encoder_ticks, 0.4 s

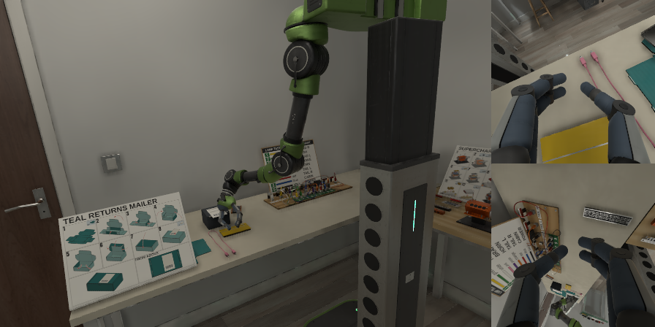R joints 67 5 102 61 -99 122, 364 -515 237, 24 32 -92, -94 -17 -31, 16, tips 0 -17 145, 12 16 147, -12 16 147. L joints 21 9 68 134 86 29, 329 454 79, -76 11 -64, 38 87 -31, 21, tips 0 20 145, 12 -19 147, -12 -18 146. Torso joints 764. Base. Camera -649 822 604, 88 -41 -23, -44 -89 -9
2809,2108,3205,2744,919,3432,16,0,-17,145,12,16,147,-12,16,147,2285,2147,2818,3569,3021,2374,21,0,20,145,12,-19,147,-12,-18,146,764,0,0,2048

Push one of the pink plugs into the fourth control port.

2809,2108,3205,2744,918,3431,16,0,-17,145,12,16,147,-12,17,147,2386,2213,2612,3515,2955,2316,21,0,20,145,12,-19,147,-12,-18,146,764,0,0,2048
